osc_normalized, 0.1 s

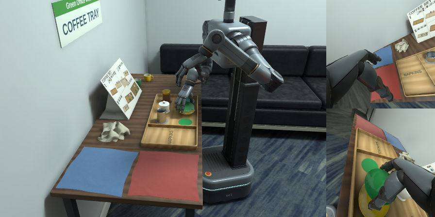R 335 123 60, -2 5 -100, 79 61 1, 96, tips 17 -13 121, 29 106 123, 6 107 124, -17 100 122. L 416 441 381, 0 0 -100, -100 0 0, 96, tips 17 13 122, 29 -106 123, 6 -107 125, -18 -107 121. Base. Camera 759 1527 868, -17 -86 -49, -98 20 -2

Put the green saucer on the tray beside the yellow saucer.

[0.029, 0.112, 0.000, -0.006, 0.001, -0.091, -0.83, 0.000, 0.000, 0.000, 0.000, 0.000, 0.000, 0.000, 0.000, 0.000, 0.000, 0.000, 0.000, 0.000, 0.000, 0.000, 0.000, 0.000, 0.000, -1.00, 0.000, 0.000, 0.000, 0.000, 0.000, 0.000, 0.000, 0.000, 0.000, 0.000, 0.000, 0.000, 0.000, 0.000, 0.000]
